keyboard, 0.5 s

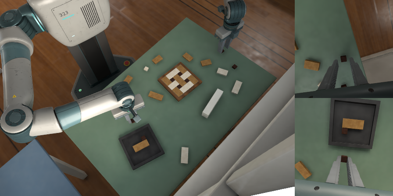R -155 1035 381, 0 100 0, -91 0 -41, 18. L 294 1061 756, 0 100 0, 82 0 57, 35. Base. Camera 1096, -8 90 42, 100 8 0

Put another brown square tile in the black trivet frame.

R> a2 f16 s71 q2 x6
